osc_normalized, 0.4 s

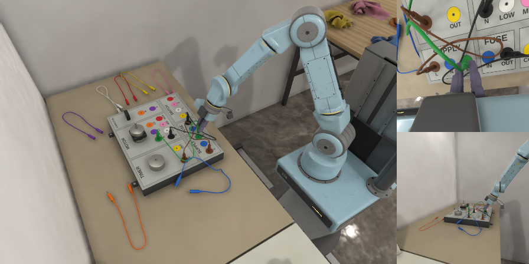R 427 -309 99, 50 -1 -86, 0 -100 1, 11. Base. Camera 795 353 918, -32 -59 -74, -87 49 -2

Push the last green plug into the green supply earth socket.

[-0.002, 0.001, -0.039, -0.001, -0.031, 0.000, 1.00, 0.000, 0.000, 0.000]
